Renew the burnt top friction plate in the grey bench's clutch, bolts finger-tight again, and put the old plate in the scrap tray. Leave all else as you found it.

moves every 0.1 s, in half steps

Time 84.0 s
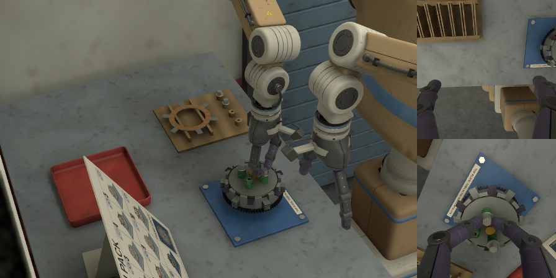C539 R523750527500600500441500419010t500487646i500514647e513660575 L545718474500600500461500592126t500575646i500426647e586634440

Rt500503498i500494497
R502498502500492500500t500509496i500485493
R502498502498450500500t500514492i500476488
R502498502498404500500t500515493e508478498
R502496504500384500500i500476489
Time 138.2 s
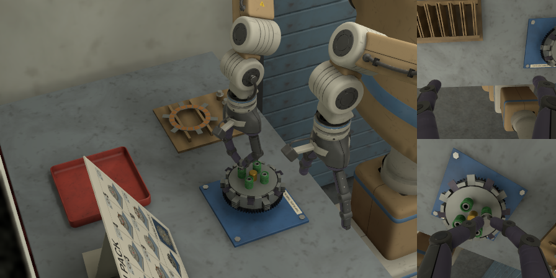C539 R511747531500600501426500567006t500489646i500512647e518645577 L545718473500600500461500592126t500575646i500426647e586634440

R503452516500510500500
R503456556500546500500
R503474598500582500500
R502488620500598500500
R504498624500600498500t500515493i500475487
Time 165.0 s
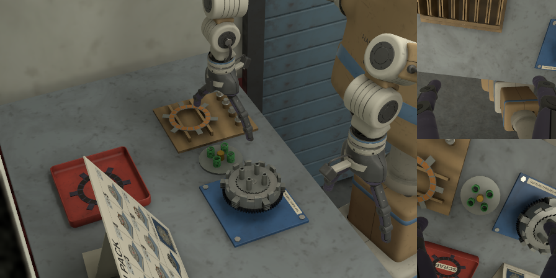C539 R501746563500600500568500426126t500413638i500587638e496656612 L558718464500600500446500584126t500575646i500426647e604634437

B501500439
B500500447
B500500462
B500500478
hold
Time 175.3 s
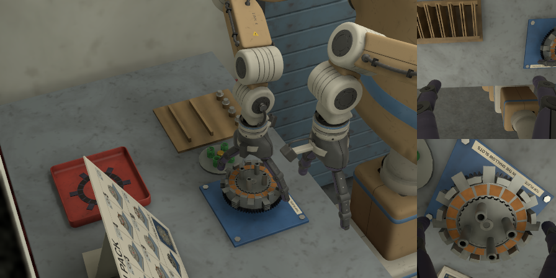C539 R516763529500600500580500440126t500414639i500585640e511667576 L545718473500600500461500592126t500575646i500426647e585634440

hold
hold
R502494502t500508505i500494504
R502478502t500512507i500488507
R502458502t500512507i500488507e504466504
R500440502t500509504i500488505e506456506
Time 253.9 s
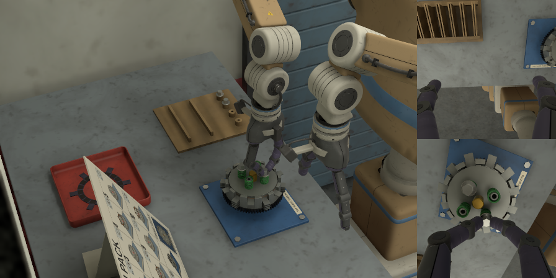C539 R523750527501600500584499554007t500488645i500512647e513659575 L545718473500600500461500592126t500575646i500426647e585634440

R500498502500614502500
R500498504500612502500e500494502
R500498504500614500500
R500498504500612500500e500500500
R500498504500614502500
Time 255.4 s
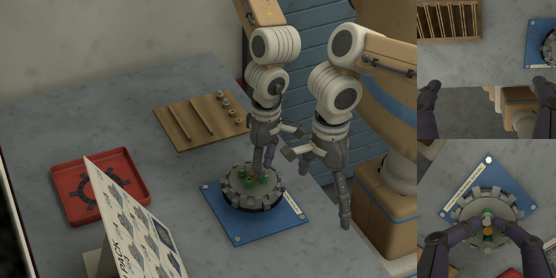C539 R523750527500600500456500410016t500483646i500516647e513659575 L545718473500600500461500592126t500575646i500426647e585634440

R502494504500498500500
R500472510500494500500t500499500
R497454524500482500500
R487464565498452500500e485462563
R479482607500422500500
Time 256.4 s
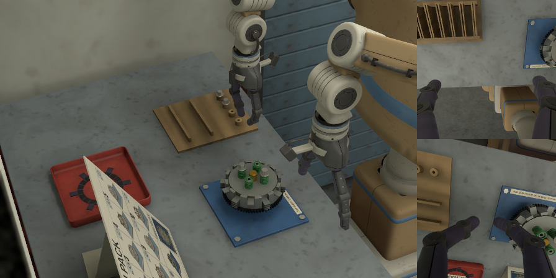C539 R514744565500600499552499415019t500482646i500518647e508650617 L545718473500600500461500592126t500575646i500426647e585634439

R476514627502404500500
R476516627502402502500
R476516625502404502500
R476520623502406500500
R478526617502410500500
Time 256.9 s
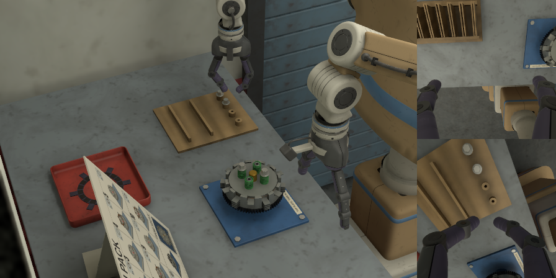C539 R506750603501600499600499498019t500482646i500518647e519659651 L545718474500600500461500592126t500575646i500426647e585634440

R483544593502428502500
R487562565502450502500
R494566536502472502500e505548512
R499556516502488504500e496540500
R500530504e496522500
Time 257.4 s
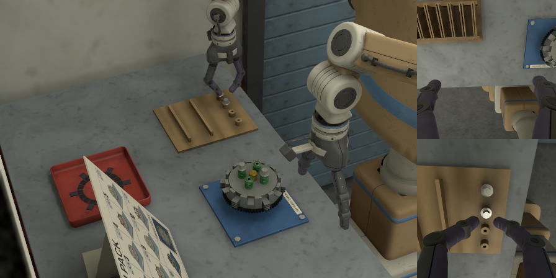C539 R503765619501600500592499539019t500482646i500518647e525671661 L544718474500600500461500592126t500575646i500426647e586634439

hold
hold
hold
hold
hold
R502496496
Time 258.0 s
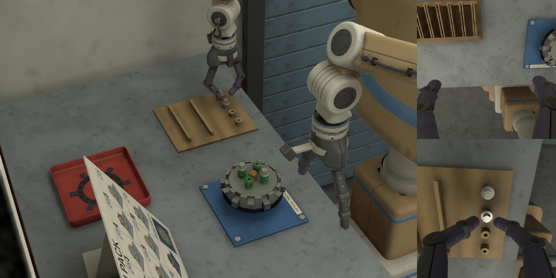C539 R503766619500600500592500539019t500482646i500518647e525672661 L545718474500600500461500592126t500575646i500426647e585634440

R504496494
hold
hold
hold
R504506500
R504514500t500505500i500494499
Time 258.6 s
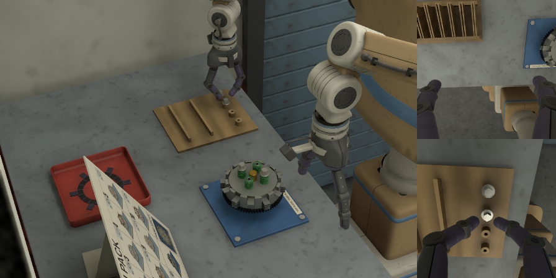C539 R503767618500600500592500539019t500482646i500518647e524672661 L545718474500600500461500592126t500575646i500426647e585634440

R504514500
R504514500e496514498
R504508500500502500500t500505500i500495500
Rt500501500i500499500
R502496500500500500500t500506497i500492496
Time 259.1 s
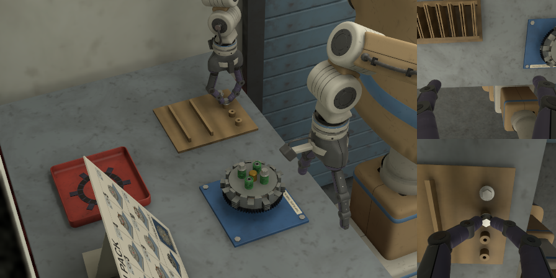C539 R504771619500600500592500538009t500487646i500512647e524675660 L545718474500600500461500592126t500575646i500426647e585634440

R502494500t500512494i500483491
R502486498t500516492i500477488
R504476498i500478489
R504470500
R502470500t500514494
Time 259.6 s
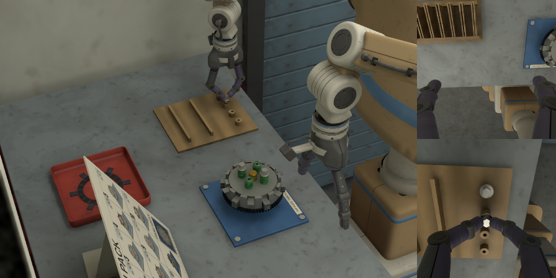C539 R504767619500600500592500539006t500488645i500511646e525674661 L545718474500600500461500592126t500575646i500426647e585634440

R502482500
hold
hold
R502472496500498500500
R504446490500492500500
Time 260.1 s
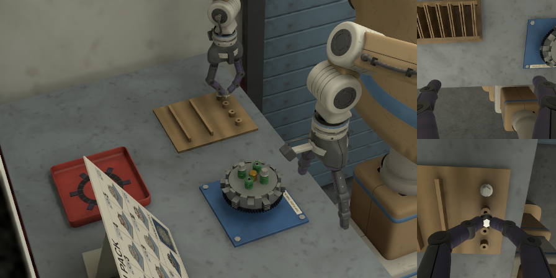C539 R503763618500600500592500539006t500488645i500511646e526672662 L544718474500600500461500592126t500575646i500426647e585634440

R506428466500472500500
R509422435500448500500e468442458
R511436407500424500500e450428426
R515462393502410498500e441444407
R516474385502402498500e443458393
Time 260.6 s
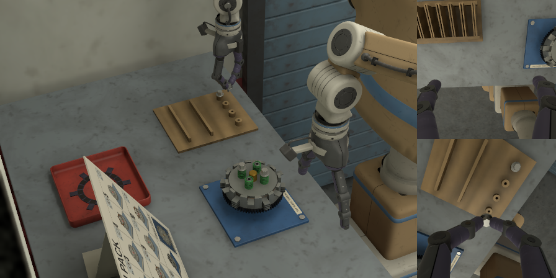C539 R505747600500600500558500581006t500488645i500511646e516659648 L545718473500600500461500592126t500575646i500426647e585634440

R516478381500400498500e452464388
R516478381498400498500e466464384
R516478383498400500500
R516478383498400500500
R516482383498402498500
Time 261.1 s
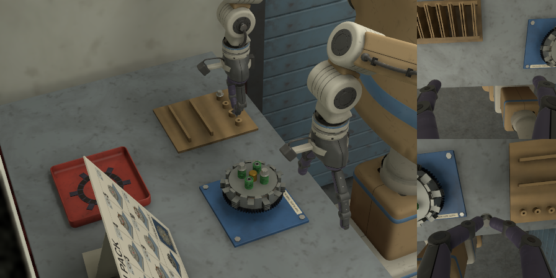C539 R509742571500600501475499597006t500488645i500511646e508650615 L545718474500600500461500592126t500575646i500426647e585634440

R514486383496402498500
R514490383496400500500
R516494383498398500500e526490385
R514498385498402500500e537492388
R513504399496414500500
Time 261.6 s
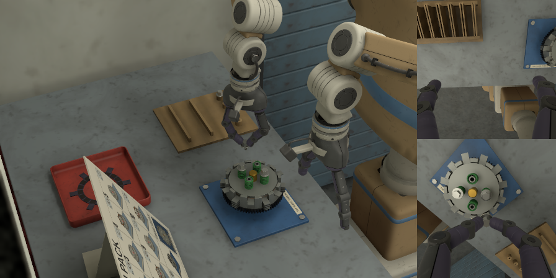C539 R513740535501600501404500528006t500488645i500511646e513647584 L545718473500600500461500592126t500575646i500426647e585634440

R510512417496428502500
R506522454498456502500
R501528484498482500500
R500520500498496500500
hold
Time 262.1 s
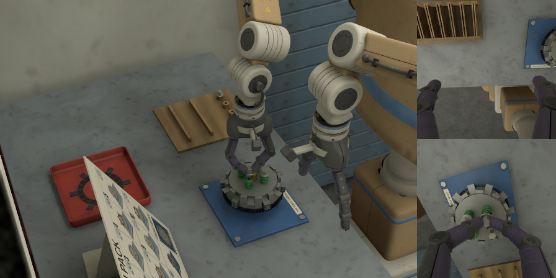C539 R514745522501600501400501491006t500488645i500511646e518650572 L545718473500600500461500592126t500575646i500426647e585634440

hold
hold
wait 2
R500498504
R498498506
R500498506
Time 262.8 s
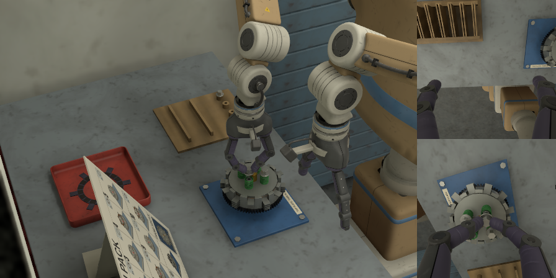C539 R514746523500600500400500491006t500488645i500511646e518650572 L545718473500600500461500592126t500575646i500426647e585634440

hold
hold
R502504500
R502512500
R502514502
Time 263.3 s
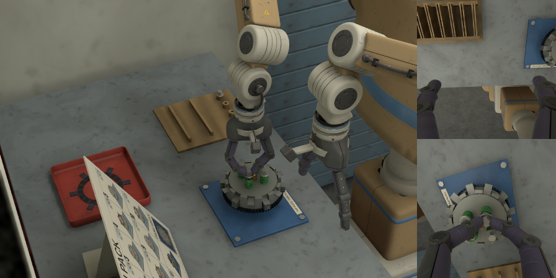C539 R514748523500600500400500491006t500488645i500511646e517652572 L545718473500600500461500592126t500575646i500426647e585634440

R502512504
R504506504
hold
R502500504
hold
R502500504500508500500
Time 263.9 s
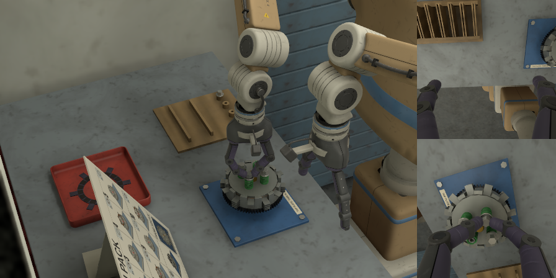C539 R514749523500600500400500491006t500488646i500511645e517653572 L545718473500600500461500592126t500575646i500426647e585634440

R502500504500550500500
R502500504500594500500
R502500504500616500500
R502500504500618498500
R502500504500620498500
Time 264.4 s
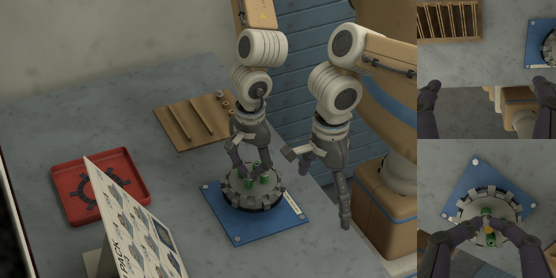C539 R514749523499600500418499557006t500488646i500511645e515657573 L545718473500600500461500592126t500575646i500426647e585634440

R502500504500620500500e496512500
R502500504500618500500e500504498
R502500504500620500500e500504498
R502500502500620500500e502502496
R502500502500620500500i500480490
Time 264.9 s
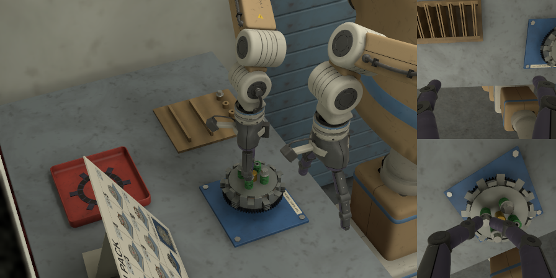C539 R514749523500600500527500596006t500488646i500511645e514659573 L545718473500600500461500592126t500575646i500426647e585634440

R502498502500620500500e500504498
R502498502500620500500e502494500
R502498502500618500500e500500500
R502498502500618500500e502502496
R500498502500618500500
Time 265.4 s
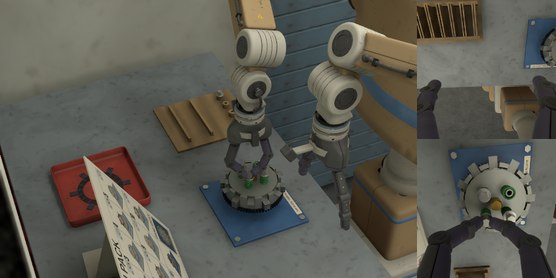C539 R514749523500600500599500516006t500488646i500511645e514659573 L545718473500600500461500592126t500575646i500426647e585634440

R500498504500616500500e500504498
R500498504500618500500e502498498
R500498504502618500500e502502496
R500498504502618500500e502502496
R500498504500618500500e500500500
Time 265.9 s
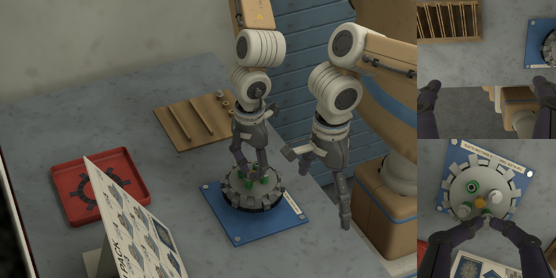C539 R514749523500600500566500425006t500488645i500511645e514659573 L545718473500600500461500592126t500575646i500426647e585634440

R500498504500616502500e500500500
R500498504500616500500e502502496
R500498504500616500500e500504498
R500498504500616500500t500511495i500485494e502502496
R500498504500610500500t500504498i500495498
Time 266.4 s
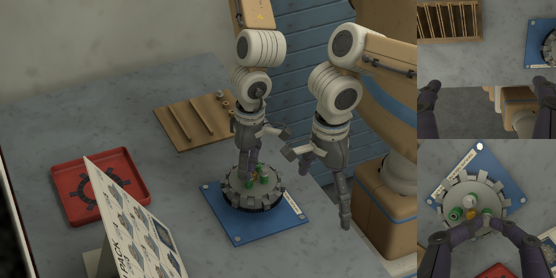C539 R514749523500600500453500412006t500488645i500511645e514659573 L545718473500600500461500592126t500575646i500426647e585634440

R500498504500598500500t500499500i500501500e496514500
R502498504500558500500t500497500i500503500
R502498504500520500500t500497500i500503500
hold
hold
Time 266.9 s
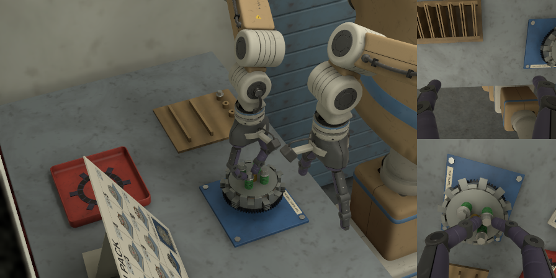C539 R514749523500600500418500443013t500485646i500515646e513661574 L545718473500600500461500592126t500575646i500426647e585634440

R502496502500448500500t500498500
R502496502500400500500i500502500
R502496502500382500500t500498500e512474493
R502498502500380500500i500502501
R502496502498382500500
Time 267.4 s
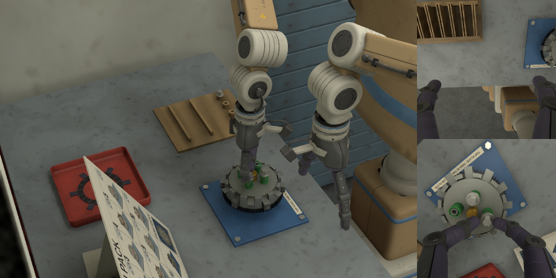C539 R514749523500600500486500401017t500482646i500516646e515656573 L545718473500600500461500592126t500575646i500426647e585634440

R502496502498384500500i500501501e512476495
R500496504500382500500
R502496502500382500500
R502498502500384500500
R500498502500382500500e517478489
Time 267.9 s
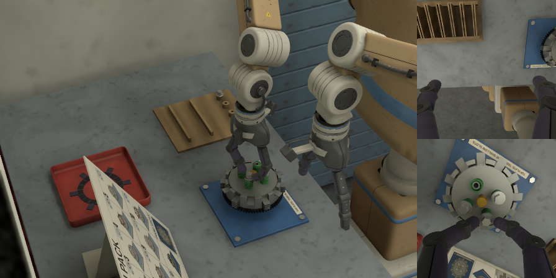C539 R514749523500600500583500444019t500482646i500518647e519650571 L545718473500600500461500592126t500575646i500426647e585634440

R502496502500382500500e512486493
R502496502498384500500e500502500
R502498502498382500500e498504500
R500498504500382500500e500502498
R500498504500382500500e500502498
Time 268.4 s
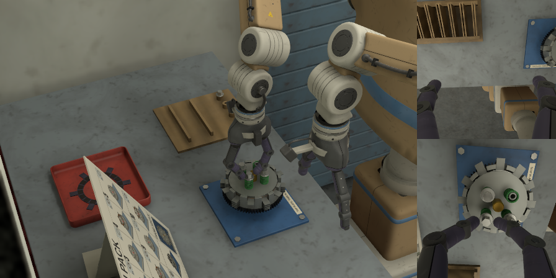C539 R514749523500600500586500551019t500482646i500518647e520648571 L545718473500600500461500592126t500575646i500426647e585634440

R502498502500384500500e500504498
R502496502500384500500
R502496502498382500500e500502498
R502498502498382500500e494506502
R502500504500382500500e496508500
